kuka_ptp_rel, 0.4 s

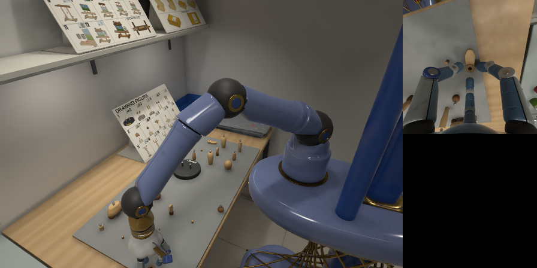R joints -44 58 7 79 -8 44 12, 424 418 842, 0 1 -100, 74 67 0, 30, tips 0 -23 147, 20 12 146, -20 12 146. Torso joints 591. Base. Camera 111 728 1514, 36 -79 -50, -92 -40 -3

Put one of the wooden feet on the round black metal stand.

PTP_REL {A1 -0.15, A2 2.39, A3 -0.21, A4 -1.01, A5 -0.17, A6 -1.34, A7 0.05}
GRIP(5.2)
SET_thumb({thumb_x 0.0, thumb_y 3.2, thumb_z -0.2})
SET_index({index_x -2.6, index_y -1.5, index_z -0.5})
SET_middle({middle_x 2.4, middle_y -1.2, middle_z -0.2})
